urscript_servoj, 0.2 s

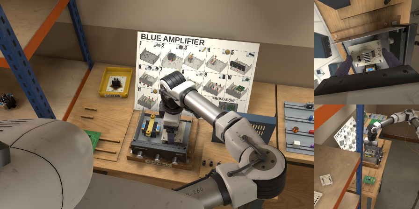R joints 66 99 -98 115 -85 79 -43, 683 -74 73, 0 0 -100, -100 -1 0, 87. Torso joints 676. Base. Camera 75 -190 961, 61 17 -77, 21 -98 -4
servoj([1.1545, 1.7291, -1.7024, 1.9990, -1.4792, 1.3836, -0.7554])
rq_move(53)
set_torso([0.676])
set_base([0.000, 0.000, 0.0000])

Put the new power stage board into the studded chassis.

servoj([1.1526, 1.7231, -1.7121, 1.9980, -1.4879, 1.3774, -0.7543])
rq_move(67)
set_base([0.000, 0.000, 0.0001])
